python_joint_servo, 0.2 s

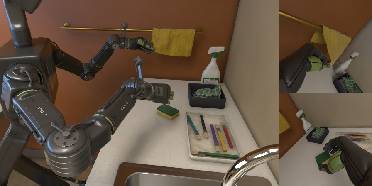R joints 71 64 -70 117 59 -37 95, 528 -140 1081, 18 80 -57, 98 -22 0, 47, tips 15 15 125, 21 77 125, 4 77 125, -13 78 122, -28 80 109. L joints 42 30 -18 115 5 -76 104, 621 241 1166, 81 -46 -37, -53 -84 -11, 0, tips 12 -42 126, 17 -52 126, 3 -48 125, -12 -47 121, -28 -49 109. Torso joints 440. Base. Camera 254 -881 1483, 22 86 -46, 97 -25 0
right.servo_j([1.234, 1.115, -1.221, 2.044, 1.024, -0.648, 1.665])
right.gripper.move(0.047)
right.move_thumb(0.015, 0.015, 0.125)
right.move_index(0.021, 0.077, 0.125)
right.move_middle(0.004, 0.077, 0.125)
right.move_ring(-0.013, 0.078, 0.122)
right.move_little(-0.028, 0.080, 0.109)
left.servo_j([0.730, 0.526, -0.317, 2.001, 0.094, -1.318, 1.819])
left.gripper.move(0.000)
left.move_thumb(0.012, -0.042, 0.126)
left.move_index(0.017, -0.052, 0.126)
left.move_middle(0.003, -0.048, 0.125)
left.move_ring(-0.012, -0.047, 0.121)
left.move_little(-0.028, -0.049, 0.109)
torso.move(0.440)
base.move(0.000, 0.000, 0.000)

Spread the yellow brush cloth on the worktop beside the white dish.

right.move_little(-0.028, 0.081, 0.109)
left.servo_j([0.762, 0.532, -0.329, 2.004, 0.135, -1.350, 1.785])
left.move_thumb(0.018, -0.070, 0.114)
left.move_index(0.020, -0.035, 0.119)
left.move_middle(0.004, -0.041, 0.122)
